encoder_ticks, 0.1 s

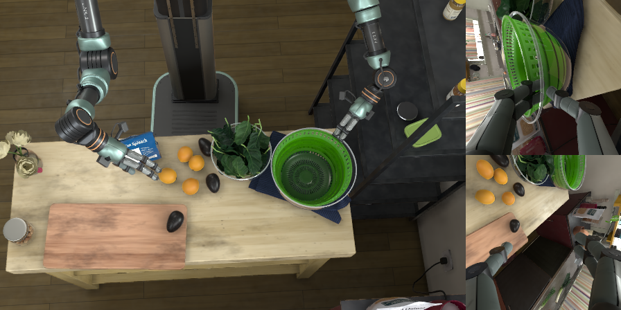R joints 37 -5 91 34 -104 -50, 621 -58 1245, 28 62 -73, 26 69 68, 100, tips 0 -59 146, 12 57 147, -12 58 147. L joints -22 64 70 -37 51 73, 441 524 1044, 65 -54 -54, -38 38 -84, 2, tips 0 13 144, 12 -6 145, -12 -6 145. Torso joints 929. Camera 1072 192 2655, -33 0 -94, -1 100 0
2475,1987,3086,2440,864,1480,100,0,-59,146,12,57,147,-12,58,147,1798,2773,2841,1628,2632,2883,2,0,13,144,12,-6,145,-12,-6,145,929

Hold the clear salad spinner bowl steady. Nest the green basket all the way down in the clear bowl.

2475,1987,3085,2440,864,1480,100,0,-59,146,12,58,146,-12,58,147,1819,2754,2813,1625,2662,2876,3,0,15,144,12,-8,146,-12,-7,145,929
